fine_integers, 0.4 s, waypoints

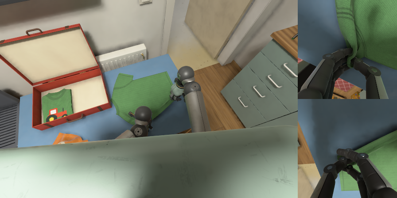R 473 -207 60, -1 0 -100, -28 96 0, 0, tips 0 8 139, 23 -15 138, 0 21 152, -23 -15 138. L 301 7 19, -2 2 -100, 72 -69 -3, 1, tips 0 15 145, 23 3 145, 0 -4 147, -23 4 144. Base. Head -5 64. Camera 114 -6 800, 44 -4 -90, -8 -100 0
47279,-20705,6025,4381,-31055,-43,0,0,781,13929,2303,-1538,13760,0,2094,15227,-2303,-1521,13793,30123,729,1924,-28612,-12253,230,126,0,1515,14459,2303,302,14451,0,-381,14691,-2303,358,14430,0,0,0,-828,11155

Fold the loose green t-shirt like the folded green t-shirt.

47251,-20728,6042,4358,-31018,-36,0,0,2448,12564,2303,-1525,13761,0,-1750,13524,-2303,-1453,13797,30139,928,1924,-28609,-12010,314,57,0,205,13931,2303,372,14345,0,497,14325,-2303,389,14349,-53,-1,0,-828,11155
